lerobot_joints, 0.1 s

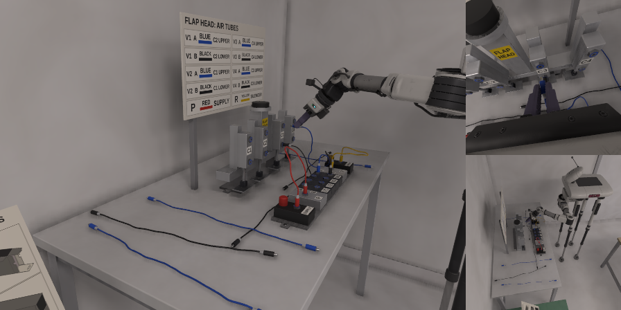R joints -92 98 82 130 108 60 -47, 714 155 1068, 67 0 -74, 0 -100 0, 11. Torso joints 687. Base. Camera 297 1303 1300, 50 -82 -28, -85 -52 1
{"j1.pos": -91.6, "j2.pos": 97.8, "j3.pos": 82.1, "j4.pos": 130.4, "j5.pos": 108.3, "j6.pos": 59.8, "j7.pos": -47.5, "grip.pos": 10, "t1.pos": 687.3, "forward.pos": 0.0, "left.pos": 0.0, "turn_left.pos": 0.0}

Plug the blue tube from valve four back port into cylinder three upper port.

{"j1.pos": -89.6, "j2.pos": 98.0, "j3.pos": 82.6, "j4.pos": 128.1, "j5.pos": 107.7, "j6.pos": 60.0, "j7.pos": -47.0, "grip.pos": 0, "t1.pos": 687.3, "forward.pos": 0.0, "left.pos": 0.0, "turn_left.pos": 0.0}
